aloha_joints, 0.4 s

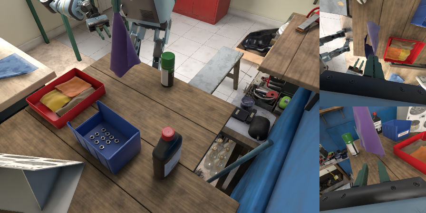R joints 84 45 -80 136 11 -41 57, 444 -3 159, 57 76 -30, 80 -60 -1, 25. L joints 142 27 -87 70 113 -106 119, 556 160 373, -2 -12 -99, 94 -35 2, 2. Torso joints 402. Base. Camera 1281 628 750, -61 -24 -75, -36 93 -1
[2.472, 0.467, -1.515, 1.228, 1.969, -1.851, 2.072, 0.02, 1.467, 0.787, -1.389, 2.369, 0.186, -0.717, 1.001, 0.23, 0.402, 0.000, 0.000, 0.000]

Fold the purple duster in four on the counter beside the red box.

[2.461, 0.463, -1.492, 1.237, 1.954, -1.874, 1.917, 0.01, 1.449, 0.767, -1.376, 2.329, 0.156, -0.683, 1.003, 0.23, 0.402, 0.000, 0.000, 0.000]
